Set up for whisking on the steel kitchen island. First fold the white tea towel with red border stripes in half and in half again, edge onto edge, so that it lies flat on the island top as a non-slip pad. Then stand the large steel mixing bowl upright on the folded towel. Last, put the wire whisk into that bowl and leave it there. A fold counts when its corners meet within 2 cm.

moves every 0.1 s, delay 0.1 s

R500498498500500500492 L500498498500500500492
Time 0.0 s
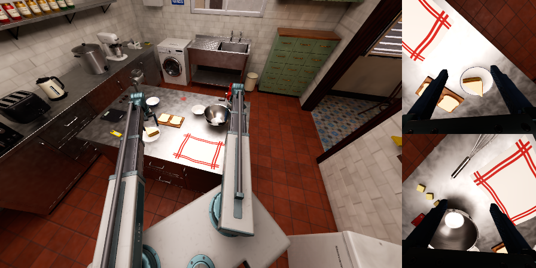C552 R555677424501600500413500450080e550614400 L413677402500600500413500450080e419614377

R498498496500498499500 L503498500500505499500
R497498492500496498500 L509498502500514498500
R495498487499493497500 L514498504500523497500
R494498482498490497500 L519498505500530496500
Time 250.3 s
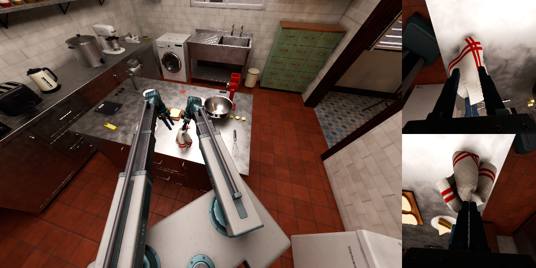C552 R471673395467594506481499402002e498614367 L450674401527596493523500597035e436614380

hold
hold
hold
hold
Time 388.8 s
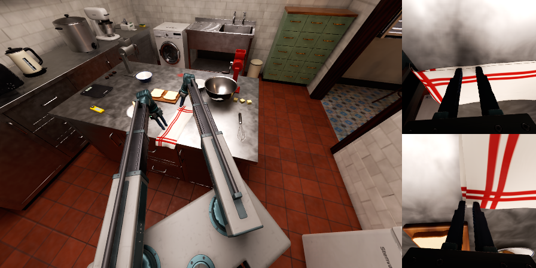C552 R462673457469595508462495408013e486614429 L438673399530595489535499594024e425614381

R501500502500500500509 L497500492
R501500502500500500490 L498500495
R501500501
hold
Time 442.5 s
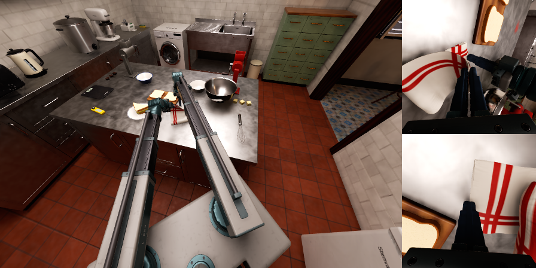C552 R460677458497600499517500401000e469614435 L451658437516569570488431571004e443614370

L499524519481500497500
L499521516482500497500
L499516512484500497500
L499512509487500498500
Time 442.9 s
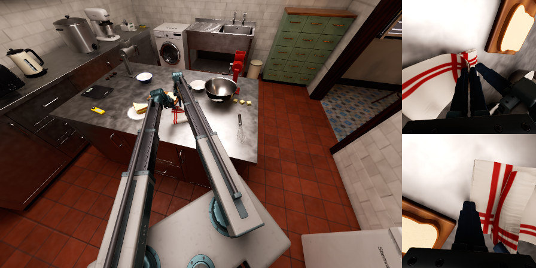C552 R460677458497600499517500401000e469614435 L450667445520585549486453587004e440614391

L500508506490500499500
L501503502495500499500
L500500500
hold
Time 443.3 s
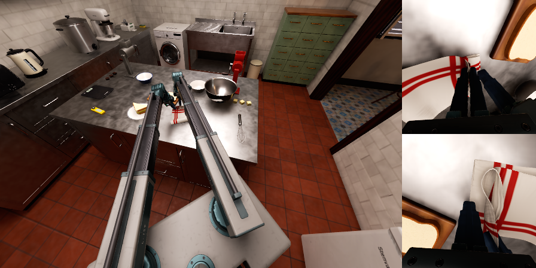C552 R460677458497600499517500401000e469614435 L450670447521590539485464592004e439614397

L500499500500500500500
hold
hold
hold
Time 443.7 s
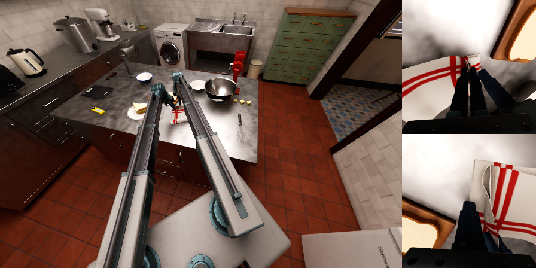C552 R460677458497600499517500401000e469614435 L450670447521590539485464592004e439614397

L500501503497500499500
L500504505493500499500
R500498499500500504500 L499505506491500499500
R500498499499500508500 L499505505490500498500
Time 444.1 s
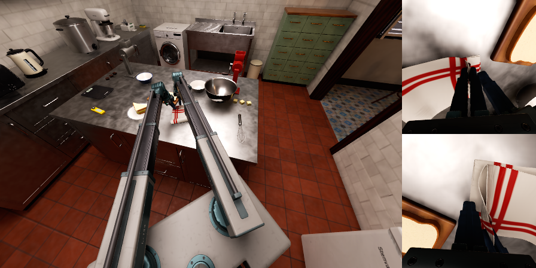C552 R460677458495600499517500401000e471614435 L450672449522592531484472595004e438614404

R500496500498500511500 L499503504493500499500
R501495501498500513500 L500501502496500499500
R502493505499500512500
R503493509499500509500 L500498499500500500511
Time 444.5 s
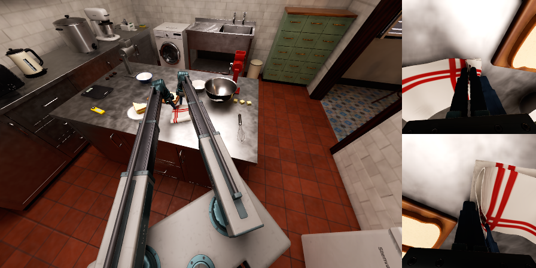C552 R460676459479598497517500401000e480614437 L450673450524594524484479596004e437614409

R504493513499500506500 L500497501
R504494515499500505500 L499497504501500501525
R504495513500500503500 L499497506502500501500
R503496509500500502500 L499496507504500501500
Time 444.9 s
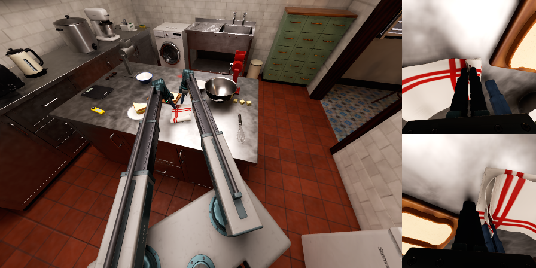C552 R462674465472596495517500401000e485614443 L449673451523594525484478596016e438614410

R501497504 L499493505507500501500
L499491503511500501500
L499488501514500502500
L499485500516500503500
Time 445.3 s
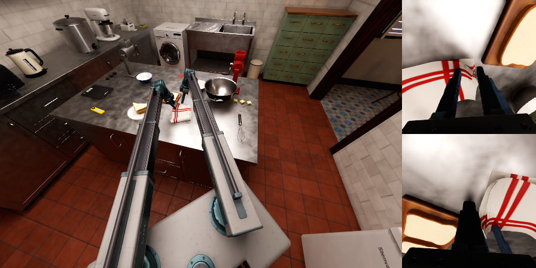C552 R462674466471596495517500401000e486614445 L449671453521590539485464592029e438614404

L500483497516500503500
L500484496514500502500
L500489496508500501500
L500494498503500500500
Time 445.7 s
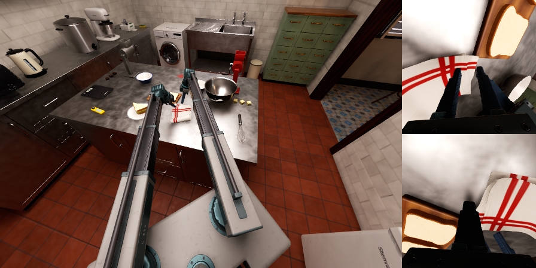C552 R462674466471596495517500401000e486614445 L449665453518581555486447584029e440614393

hold
hold
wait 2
L494498487498502495500
L487498475495504489500
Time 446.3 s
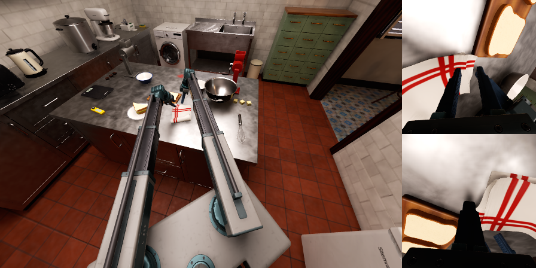C552 R462674466471596495517500401000e486614445 L449665452520581555486447584029e438614392

L481496463493507483500
L479492456491508480500
L478487454491509479500
L479482456491508479500
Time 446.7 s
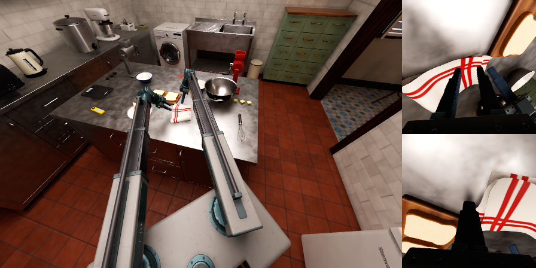C552 R462674466471596495517500401000e486614445 L441664436545579543483461590029e416614384

L482482464493507483500
L488485474495505488500
R500497499 L494491486497503494500
hold
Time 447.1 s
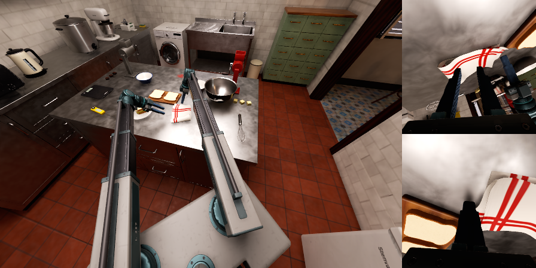C552 R462674466471596495517500401000e486614445 L435658423565569531483473595029e402614379

hold
L500498499
hold
hold
R500498499505501500500 L501496498495495497497
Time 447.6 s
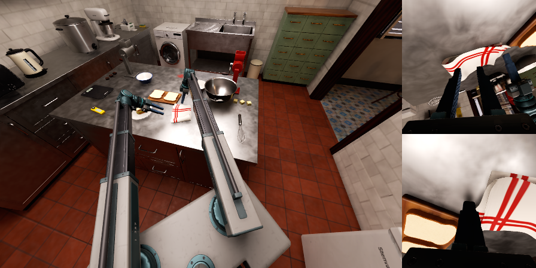C552 R462674466471596495517500401000e486614445 L434658422565569530484473595029e402614379

R500498499510501499500 L503495498489490493500
R501497497513502499500 L504493497483486490500
R502495497516503498500 L505492496479484488500
R503493496518503498500 L505492496477482487500
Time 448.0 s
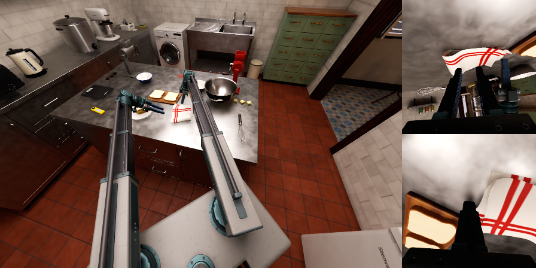C552 R463674466473595514514518403000e486614433 L436656422569567528464499593026e401614380

R503490496518502498500 L505491496477482487500
R505488495518502498500 L505491497477483487500
R505486494518503498500 L505491497476484488500
R506483493518503499500 L505491496475484488500
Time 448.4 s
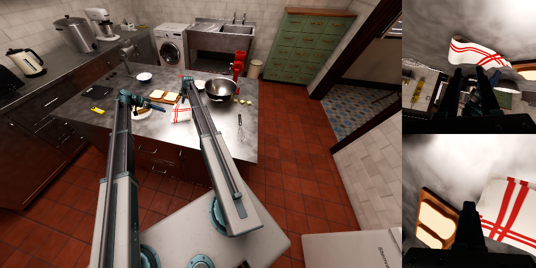C552 R464670464476589539512543410000e486614416 L438653421575562524445538574026e400614382

R507481493518503499500 L505491496475484488500
R508478492518503498500 L506490496475484489500
R508476491518503498500 L506490496474485489500
R509474490518502499500 L505490496474485489500
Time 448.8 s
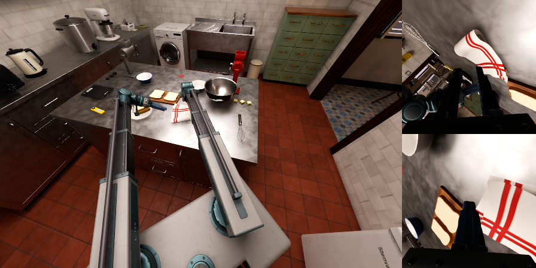C552 R468662461481576562509565424000e487614398 L441650419580557519441570539026e399614383

R511472489518502499500 L505490497474485490500
R512470488518503499500 L505489497474486490500
R512470488517503499500 L505489497474487490500
R510474490514502499500 L504491497478489492500
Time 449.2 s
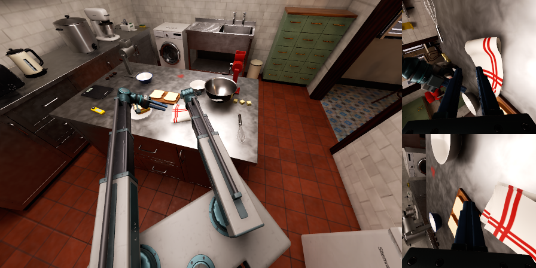C552 R472650457484557580508582443000e490614383 L443646419584551515449586496026e399614385

R507480492510501499500 L503493497485492495500
R504488495506501500500 L502495498492496497500
hold
hold
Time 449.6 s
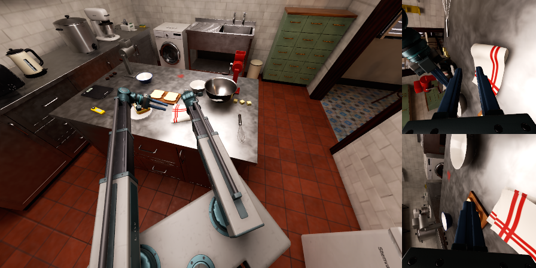C552 R474645455485550586508587451000e491614377 L444645418586549514454586480026e399614385

hold
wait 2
R500500499 L500500499
R500505499e500508500 L500506499e500508501
R500513499e500515500 L500513499e500515501
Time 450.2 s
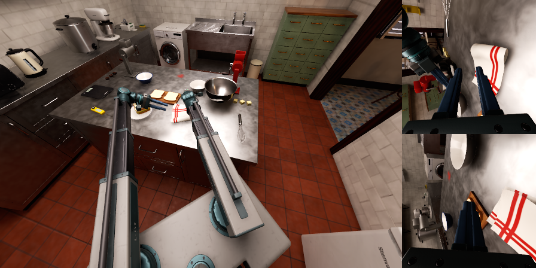C552 R474645455485549586508587451000e491614377 L444645418586549514454586480026e398614385

R500521499e500520502 L500520499e501520501
R500526499e499522503 L500526499e502522501
R500527499e499523503 L500527499e502523501
R500524499e500522502 L501524499e501522501
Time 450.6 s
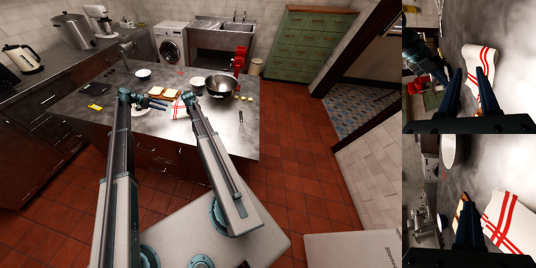C552 R474646455485551585508586450000e491614378 L444646418585551514452586480026e399614385

R500524499502500500500e500522501 L500523499e500522501
R501523499e500522501 L500523499e500522501
R500523499e500522501 L500523499e500522501
R500519498e500522499 L500519498e499522500
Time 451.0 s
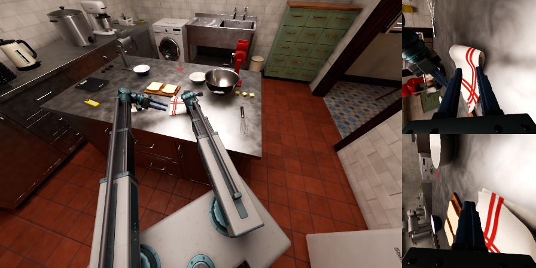C552 R474646455486551585509586450000e491614378 L444646418585551514452586480026e399614385

R500513499e500519498 L500513498e498519500
hold
hold
L500497499
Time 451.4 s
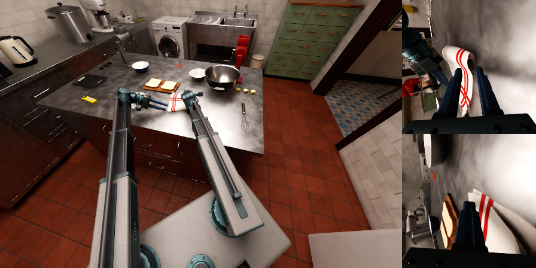C552 R474645455485549586508587451000e491614377 L444645418586549514454587480026e399614385

hold
hold
R500502499498500500500 L503499500
R500505499497500499500 L506499500500500501500
R501505499496500499500 L508500499
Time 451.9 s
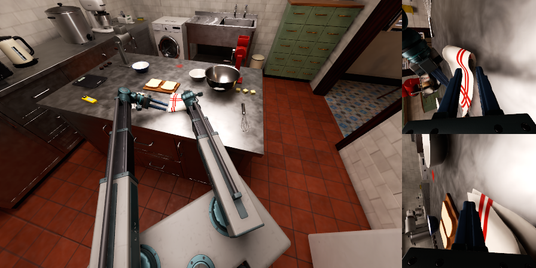C552 R474647455486552584509586449000e491614378 L445645418586550514453586480026e400614385

R500505499497500500500 L507499499
R500503499497500500500 L507498500
R500502499 L507498500
R500502499498500499500 L508499500
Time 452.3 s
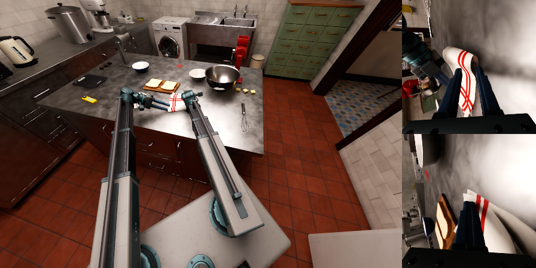C552 R474649455486555582509584446000e491614380 L448646418585550514453586480026e403614386

R500503499 L508499501
R500503499498500500500 L509499501
L508499501
L505500501
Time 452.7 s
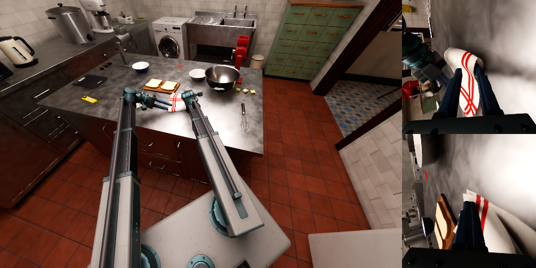C552 R474649455486555582509583445000e491614381 L451645419585550514453586480026e406614387

hold
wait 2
L502498500500500499500
L503496500500500498500
L504496501
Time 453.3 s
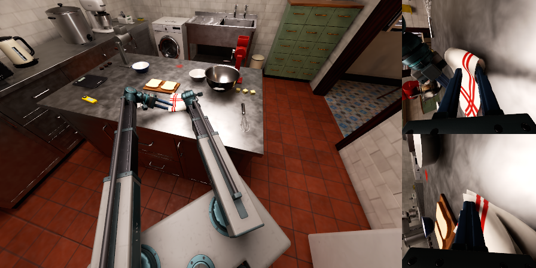C552 R474649455486555582509583445000e491614381 L452645420586549514454586480026e406614387

L504497502500500499500
L503498505
L502499507
L501499509
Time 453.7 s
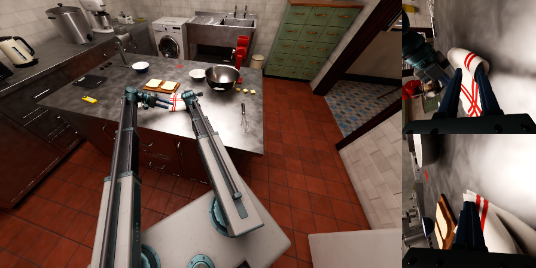C552 R474649455486555582509583445000e491614381 L454644421586548514455587480026e407614389

L500499509
hold
hold
L500499500
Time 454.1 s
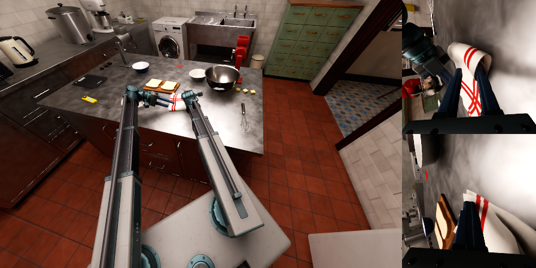C552 R474649455486555582509583445000e491614381 L454644424586548514455587480026e407614391

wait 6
L501500500500500500475
L502500501
L502501500500500501500
L501502499
